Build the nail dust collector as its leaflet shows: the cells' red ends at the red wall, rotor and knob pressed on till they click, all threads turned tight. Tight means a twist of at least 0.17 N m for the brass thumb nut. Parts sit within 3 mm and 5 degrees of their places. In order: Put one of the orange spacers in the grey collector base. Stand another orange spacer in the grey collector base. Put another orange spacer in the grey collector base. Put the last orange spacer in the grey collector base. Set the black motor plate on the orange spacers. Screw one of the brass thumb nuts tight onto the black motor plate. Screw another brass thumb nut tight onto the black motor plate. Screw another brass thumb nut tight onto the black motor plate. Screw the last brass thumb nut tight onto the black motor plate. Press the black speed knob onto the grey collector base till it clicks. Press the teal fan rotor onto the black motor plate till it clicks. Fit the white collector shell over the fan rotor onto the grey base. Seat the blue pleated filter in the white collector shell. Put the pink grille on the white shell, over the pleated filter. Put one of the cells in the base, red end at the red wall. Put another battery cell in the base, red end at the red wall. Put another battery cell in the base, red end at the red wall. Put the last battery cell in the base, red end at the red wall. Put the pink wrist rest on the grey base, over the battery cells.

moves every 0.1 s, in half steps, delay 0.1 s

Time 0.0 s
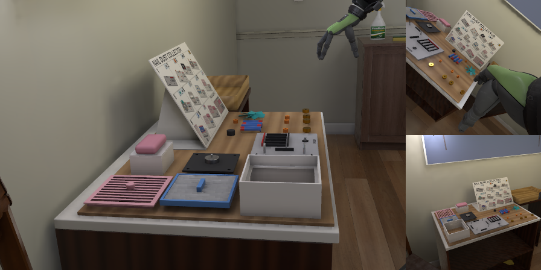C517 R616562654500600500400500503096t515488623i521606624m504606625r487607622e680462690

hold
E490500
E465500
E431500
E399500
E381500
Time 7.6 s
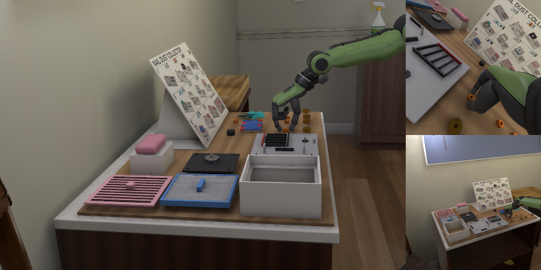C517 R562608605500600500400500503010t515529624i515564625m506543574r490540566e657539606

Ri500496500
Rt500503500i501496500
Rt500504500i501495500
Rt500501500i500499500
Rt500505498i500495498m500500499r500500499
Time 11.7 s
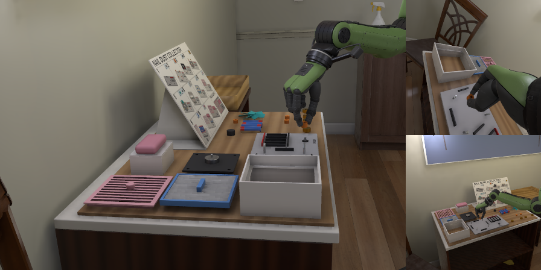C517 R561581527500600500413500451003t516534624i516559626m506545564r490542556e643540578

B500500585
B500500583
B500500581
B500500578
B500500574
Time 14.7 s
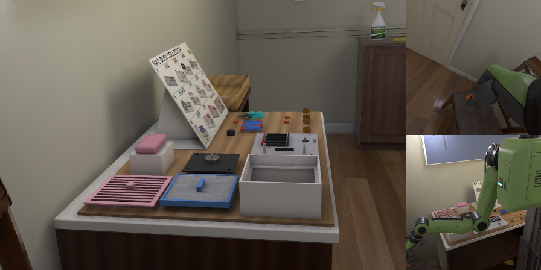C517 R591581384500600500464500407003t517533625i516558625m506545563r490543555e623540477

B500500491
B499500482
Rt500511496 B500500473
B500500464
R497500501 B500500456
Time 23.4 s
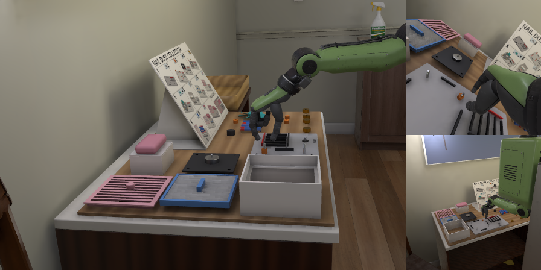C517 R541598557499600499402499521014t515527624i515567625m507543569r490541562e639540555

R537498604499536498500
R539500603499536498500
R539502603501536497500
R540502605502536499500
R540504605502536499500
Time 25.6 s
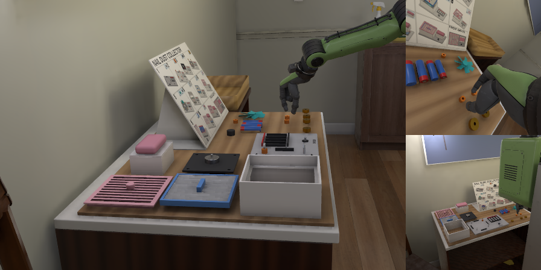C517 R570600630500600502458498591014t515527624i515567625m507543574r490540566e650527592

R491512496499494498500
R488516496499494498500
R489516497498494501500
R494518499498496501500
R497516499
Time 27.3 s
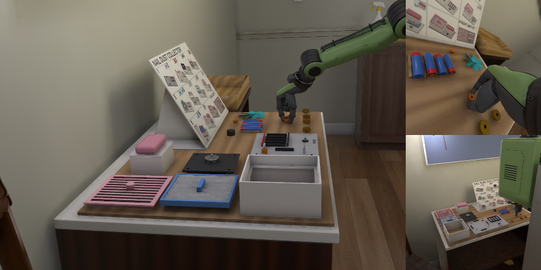C517 R568608629500600500451500587008t515530624i515564625m507543574r490540566e645529588

Rt500504500i500495500
Rt500504500i501494500
Rt500503499i500496499
Rt501507497i501493497m500500498r500500498
Rt502512496i502489496m500500497r500500497
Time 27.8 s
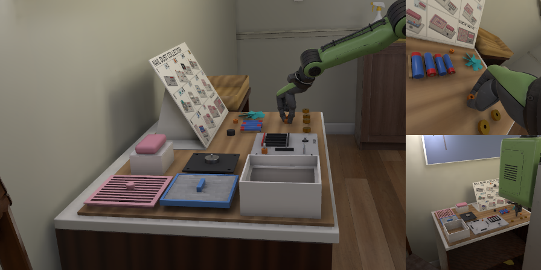C517 R568608629500600500451500587004t515532625i515560626m507543574r490540566e645529588

Ri502490496m500500497r500500497
Rt501511497m500500497r500500497
Rm500500497r500500497
Ri501490497m500500497r500500497
hold
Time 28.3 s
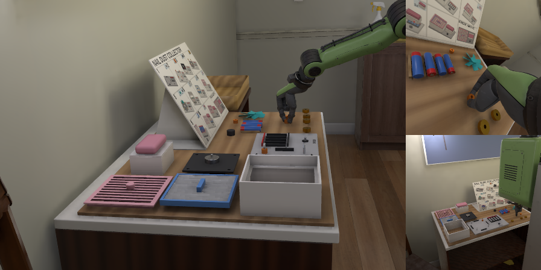C517 R568608629500600500451500587003t514534624i516559625m507544569r490540561e645529588

Rt502511497m500500497r500501497
R499496498
R498482497500502500500
R496466490502504499500t503511497m500500497r500501498
R490464469502494499500
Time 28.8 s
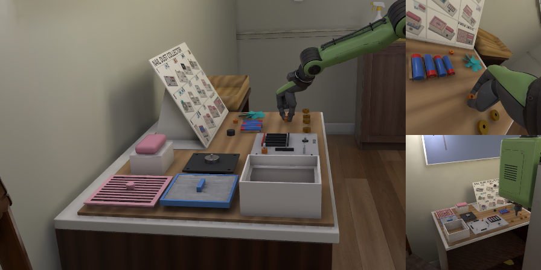C517 R567606629500600500452500588003t514534624i516559625m507544566r490541558e645528589

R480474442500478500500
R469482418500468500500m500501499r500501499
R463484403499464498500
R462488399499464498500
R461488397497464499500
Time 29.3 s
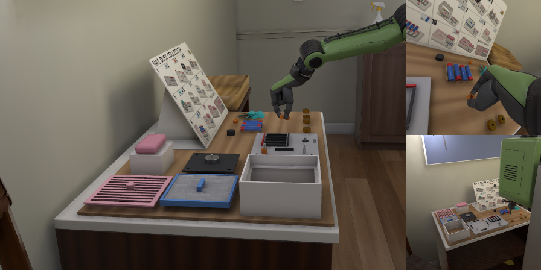C517 R561599611501600501433500574003t515534624i516559625m507545563r490543555e649531586

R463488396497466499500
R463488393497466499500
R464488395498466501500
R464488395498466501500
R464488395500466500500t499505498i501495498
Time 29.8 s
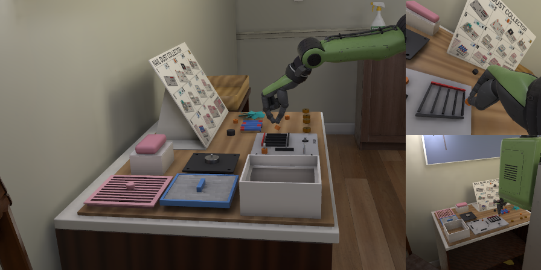C517 R552596586501600500415501552000t517540623i517553624m507545563r490543555e646537574

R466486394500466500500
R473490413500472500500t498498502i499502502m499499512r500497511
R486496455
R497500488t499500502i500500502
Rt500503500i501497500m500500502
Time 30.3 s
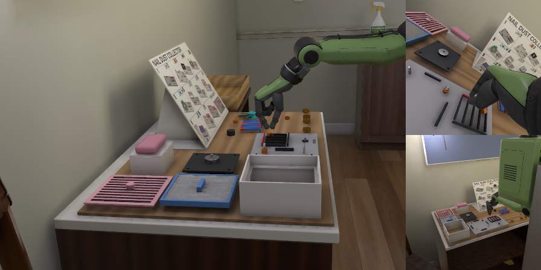C517 R545593565501600500404501529000t515539624i516555625m506544573r490540565e641540561

R501500502t500504500i501496500
R501502513500504500500t500501500i500499500
R503506531500508500500t500493501i499506501
R507510552501514502500t500487500i498512500
R510512569501520502500t500487499i498513499
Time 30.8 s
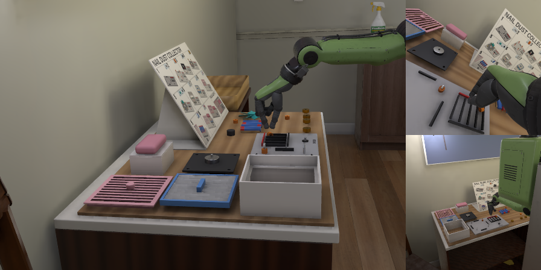C517 R545594569501600500406501533000t515537625i516556626m506543574r490540566e641539563

R511512571501520502500t500492499i499509499
R510510560501518502500
R507508545500514500500
R503504531500510500500
R501500516
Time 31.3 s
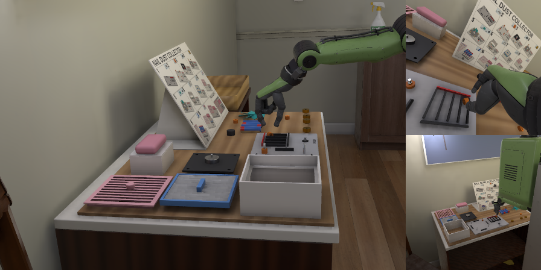C517 R547597584500600500412500548014t515527624i515567626m506543574r490540566e642537571

R501500509
R502500503
R501500502500500500500
hold
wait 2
R486502497
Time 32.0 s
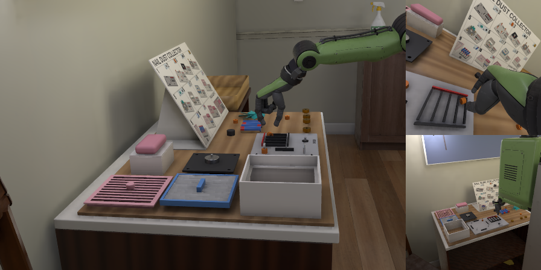C517 R548597586500600501413500549014t515527624i515567626m506543574r490540566e642537572

R473506498
R467510500
R469512503500498500500
R478514502
R489514502
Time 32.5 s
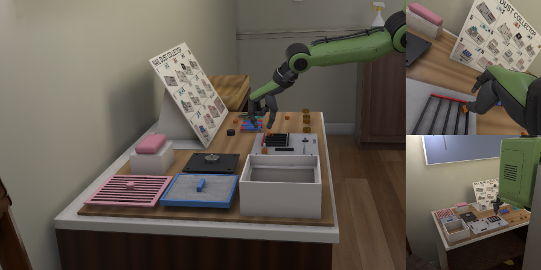C517 R542599586500600500412500548014t515527624i515567626m506543574r490540566e636536570

R496514500
R498512501501498502500
R500508500
R504504500500500500500
R509500499
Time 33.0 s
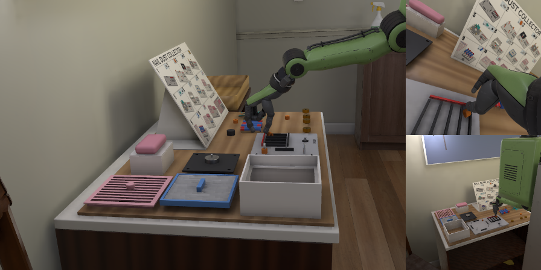C517 R540603586500600500412500547014t515527624i515567626m506543574r490540566e633535569

R513496499
R516496499
R518496498
R518496498
R518498498
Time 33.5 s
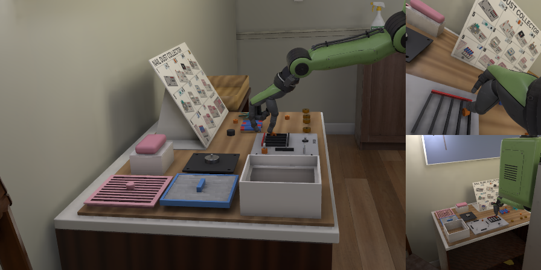C517 R543602586500600500412500547014t515527624i515567626m506543574r490540566e637536570

R517500497
R518500495
R516500495
R514500496
R513498494
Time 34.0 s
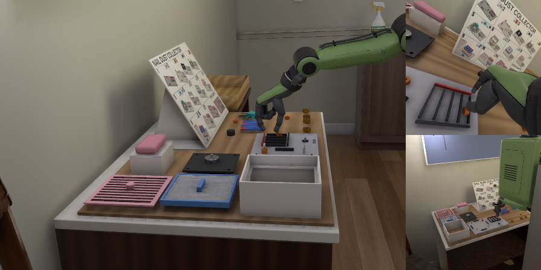C517 R548602585500600500412500547014t515527624i515567626m506543574r490540566e642537571

R513496494
R513494494
R513494494500498500500
R511492495
R508492497500500500500
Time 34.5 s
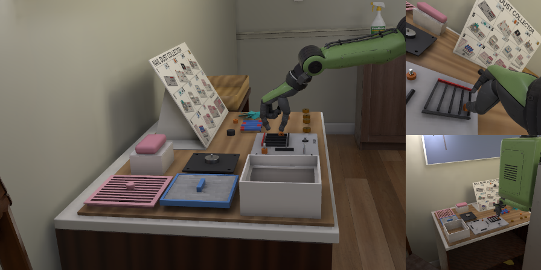C517 R551601584500600500412500547014t515527624i515567626m506543574r490540566e646537571

hold
R502498499
hold
hold
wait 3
R514494510499502506500
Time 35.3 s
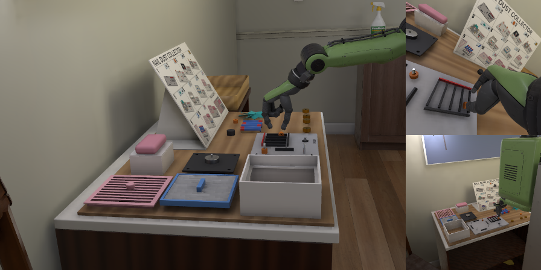C517 R552600583500600500412500547014t515527624i515567626m506543574r490540566e647537572

R532486520499506513500
R554484532496508519500
R569486542493508523500
R581490553490506525500
R585490560484504524500
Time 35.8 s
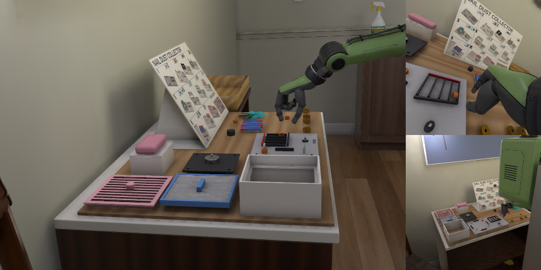C517 R564596591485599497415489552014t515527624i515567626m506543574r490540566e661534581

R585490564479502523500
R583490568474498519500
R579490573470496512500
R576488575468494509500
R570484574465494505500
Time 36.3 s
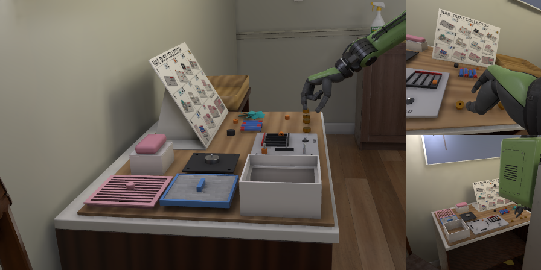C517 R585593608469592475417487554014t515527624i515567626m506543574r490540566e680513604

R569482575463494502500
R569478572463494502500
R570472570466494502500
R566470563471496502500
R559470553475498502500
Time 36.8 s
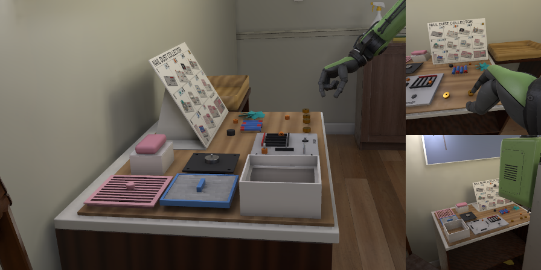C517 R602588625469580449414500552014t515527624i515567626m506543574r490540566e679496616

R548474538479498501500
R537478529485500502500
R521486515491500501500
hold
hold
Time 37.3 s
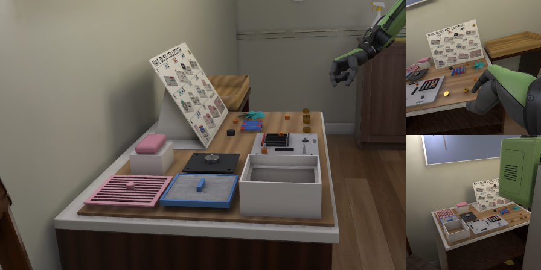C517 R613581635469570436414508550014t515527624i515567626m506543574r490540566e679494617

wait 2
B500500501
B500500508
B500500520
B500500536
R496500498 B500500550
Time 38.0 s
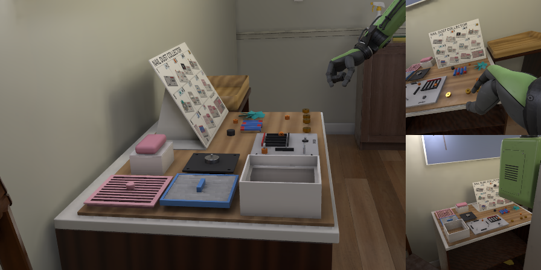C517 R609581632471570434412508547014t515527624i515567626m506543574r490540566e676493617

B500500561
R496498497 B500500568
B500500573
R499500498 B500500575
R499500498 B500500574
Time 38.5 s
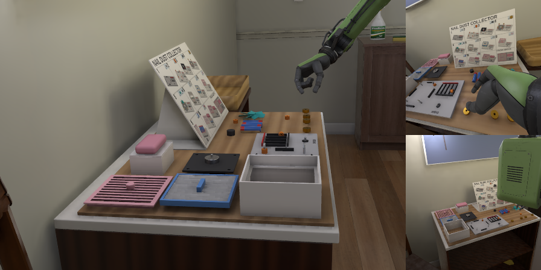C517 R579581612488570430403508524014t515527624i515567626m506543574r490540566e650493614

B500500569
B500500560
R502500500 B500500549
B500500537
R502500502 B500500523
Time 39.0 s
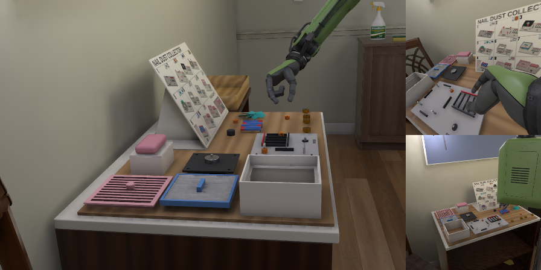C517 R557581587504570429400508502014t515527624i515567626m506543574r490540566e624493604

R502500504
R502500504
R502500502
hold
hold
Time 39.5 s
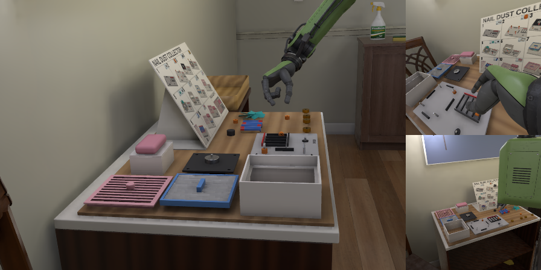C517 R555581584506570429400508500014t515527624i515567626m506543574r490540566e620493602

hold
R500506500e500506500
R500520500e500520500
R500538500e500536500
R500550500e502548500
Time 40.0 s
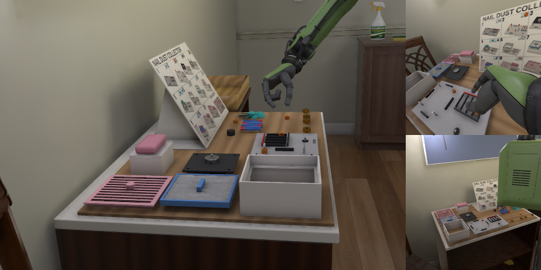C517 R555584584506570429400508500014t515527624i515567626m506543574r490540566e620495602

R500556500e504552498
R498552500e502550498
R498544500e498544500
R498530500e496532502
hold
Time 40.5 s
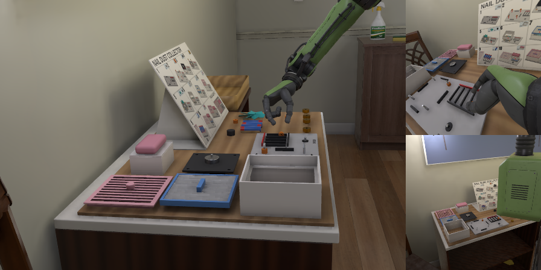C517 R555597584505570429400508500014t515527624i515567626m506543574r490540566e620508602

hold
hold
hold
hold
hold
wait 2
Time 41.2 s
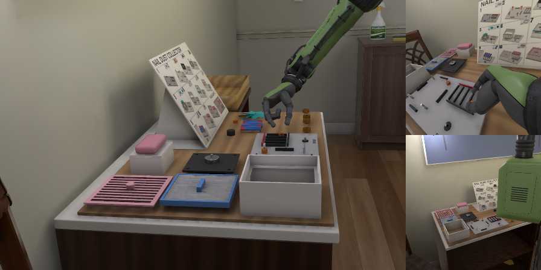C517 R555598584506570429400508500014t515527624i515567626m506543574r490540566e620510602

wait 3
R498504498500502500500
R496508498500504502500
R496510496500506502500
R496510496502506500500
R498512496502506500500
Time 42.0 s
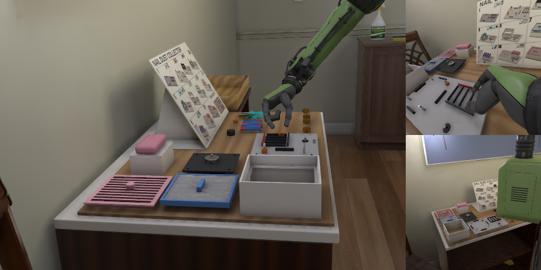C517 R554599584503570429400507503014t515527624i515567626m506543574r490540566e621511602

R500512498500506500500
R502512500500506500500
R500510500500506500500
R500512500500506500500
R500510500500506500500
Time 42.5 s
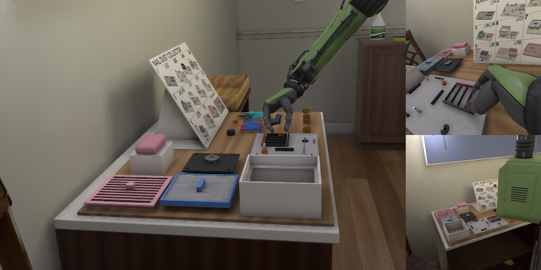C517 R554602584499571429401507508014t515527624i515567626m506543574r490540566e622514601

R500506500500504500500
R496504500500504500500
R494502500
R494502500500504500500
R496504500
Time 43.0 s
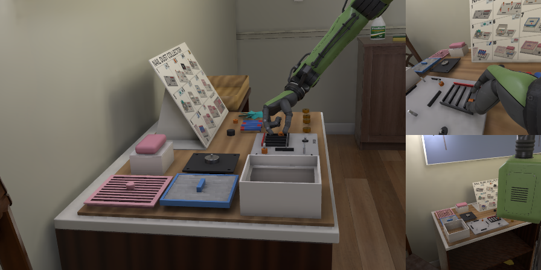C517 R553604584497570429401507512014t515527624i515567626m506543574r490540566e623515600

R498504500500502500500
R500504500500502500500
hold
hold
hold
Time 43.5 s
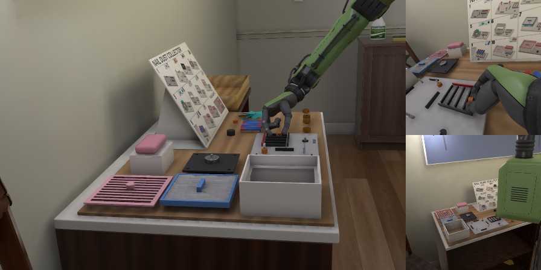C517 R552605584495570429401507514014t515527624i515567626m506543574r490540566e623516600

hold
hold
R500500500
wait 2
Rt500505500i500495500
R502502498
Ri500494500
R502502500t500504500i501494500
R502500500i501494500
Rt500504500i501494500
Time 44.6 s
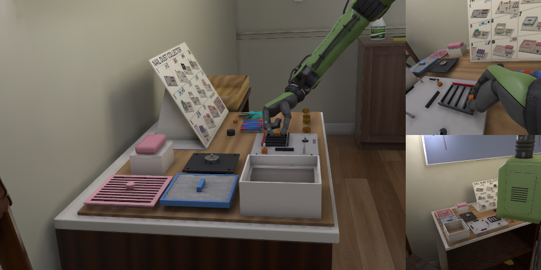C517 R553605584495570429401507514005t515532624i515561626m506543574r490540566e623517599

Rt500503499i500496498r500500499
Rt501507498i501492497m500500497r500500497
Rt501510497i502491496
Rt501510497m500500497r500500497
Rt501507498i501494498m500500497r500500497
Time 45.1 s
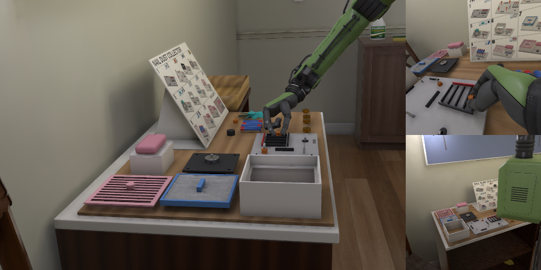C517 R553605584495570429401507514003t515532624i516558625m506544572r490540564e624517599

Rt500506499i500495499m500500497r500500497
Rm500500497
Rm500500497r500501498
hold
R500498500502498502500
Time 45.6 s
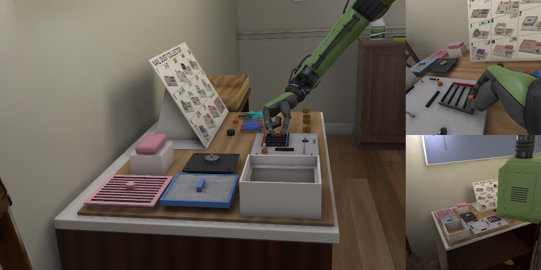C517 R553605584495570429401507514004t515532625i516558626m506544567r490541560e624517600

R500496500
R500492500500496500500
R500488500500494500500
R500482500500492500500
R500478498500488500500
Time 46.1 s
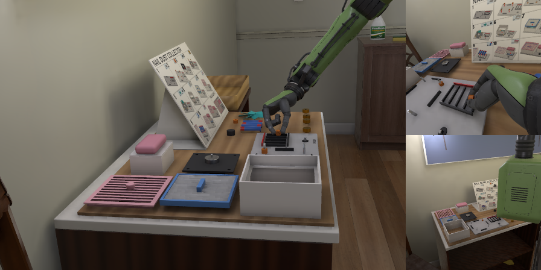C517 R553603584497571429401507510004t515532625i516558626m506544567r490541559e623515600

R498476498500488500500
R498478498500488500500
R500484498
hold
hold
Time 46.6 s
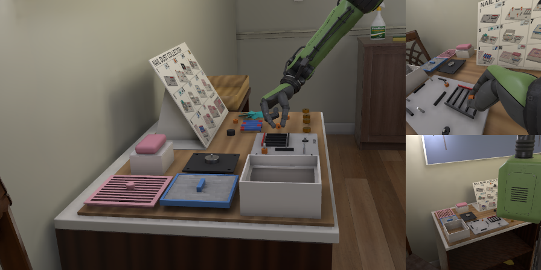C517 R553599583503571430400507502004t515532625i516558626m506544566r490541559e620511602

Rt502506498
hold
hold
R500490500498492506500
R498480500498484512500
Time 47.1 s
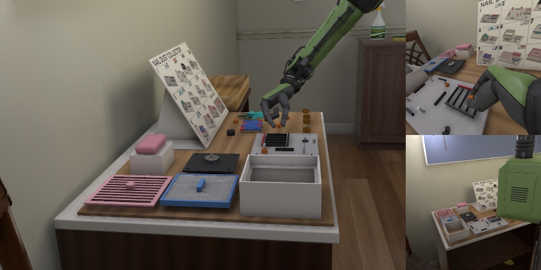C517 R553598583504571429400506501004t516533624i516558626m506544567r490541559e620511602

R494474496501478520500
R490474488505472524500
R481482473515470529500
R470492457523472531500
R464500445529474531500
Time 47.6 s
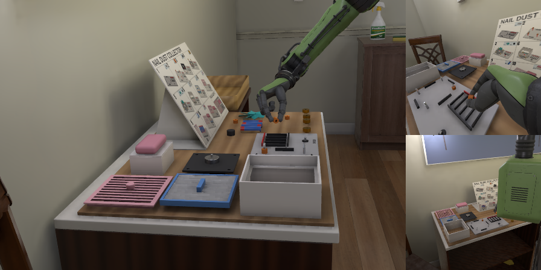C517 R551593581505575434403489481004t516533624i516558626m506544566r490541559e617510601

R464502439533476531500
R466502437535476531500
R466502437535478533500t500507498i501493498r500501500
R468500437535480533500t499508498i501492498r500501499
R472498437535482533500i501492497m500501498
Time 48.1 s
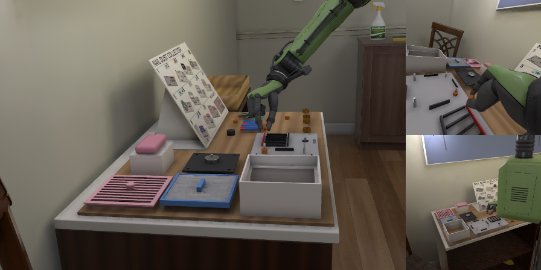C517 R540594565491592461418471451003t516533624i516558626m506544566r490542559e613507601

R474496437537484533500t500510497i501491497r500501498
R480496437537486533500t501510497m500501498
R486496438537486533500m500500498r500501498
R492498438537486535500t501506498i501494498m500500499r500500499
R498502438535488533500t501505499i501495499m500499501r500499501
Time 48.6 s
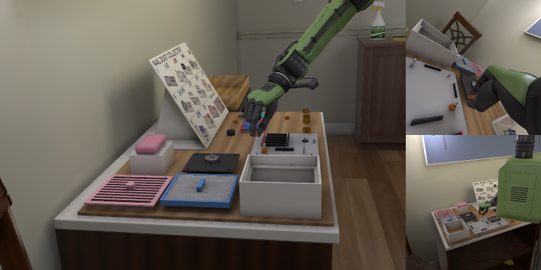C517 R533594550466594491435470430004t515533624i516558626m506545564r490543556e613510600

R502506438535490531500m500499502r500499502
R504508440535490527500
R504508442535490525500i501494498m500500502r500500502
R502508444533490521500
R500508448531490517500
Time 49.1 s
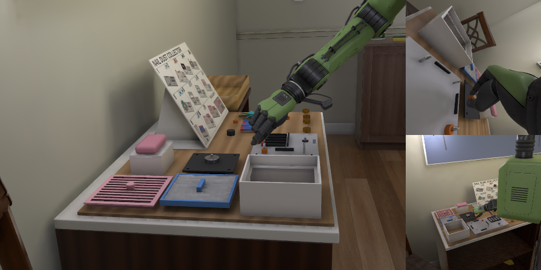C517 R533595535444581515449480416004t515533624i516558626m506544566r490542559e623528592

R500506456526492511500
R501506464522494507500
R501504474516494505500
R501502484510496504500
hold
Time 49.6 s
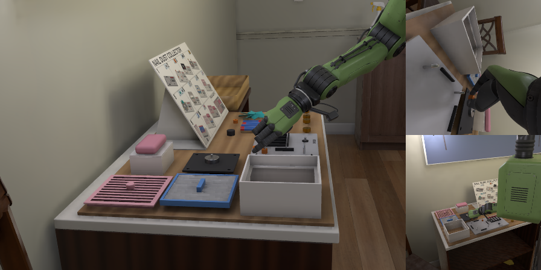C517 R532596525436572527456493411004t515532624i516558626m506544567r490542559e628541579

R502500498
hold
hold
R500500500500500500500
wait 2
R502500500
R506502498500498500500
R510504494
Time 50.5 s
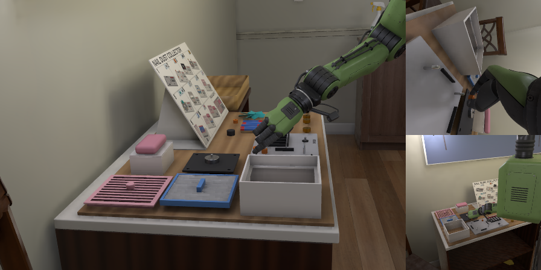C517 R533596525436572527456494410004t515532624i516558626m506544567r490542559e628542578

R512504494500496500500
R510504494
R508506496
R508508496500498500500
R506508498
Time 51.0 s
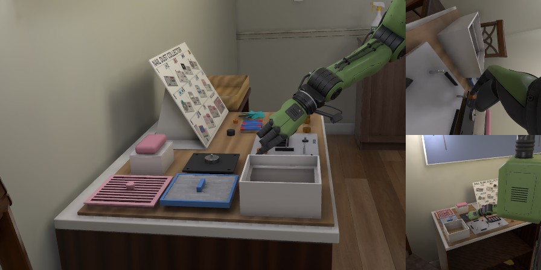C517 R535597524435571526458494409004t515532624i516558626m506544567r490542559e630543577

R502508500t502506498i500495498
R500508500
R500510500
R500512500
R500512500
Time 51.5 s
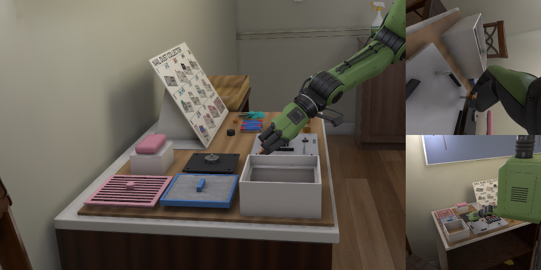C517 R536600523435571525459494409004t516533624i516559626m507544567r490542559e631544576

R502512498
R502512498
R500512500
R500510500t500505499i501495499
R500510500t499504499
